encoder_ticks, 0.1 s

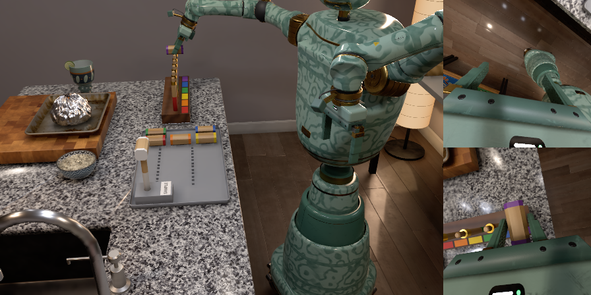R joints 98 94 -89 78 110 -76 22, 427 -690 189, 47 -14 -87, -27 -96 1, 42. L joints 18 135 -13 127 153 -81 41, 297 402 273, 0 0 -100, 0 -100 0, 110. Torso joints 385. Base. Camera 869 1189 837, -28 -81 -52, -94 34 -2
3166,3114,1030,2937,3295,1187,2294,42,2254,3586,1895,3491,3785,1121,2520,110,385,0,0,2048

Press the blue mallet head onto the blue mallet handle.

3175,3126,1051,2954,3300,1150,2311,42,2256,3586,1894,3492,3785,1121,2519,110,385,0,0,2048
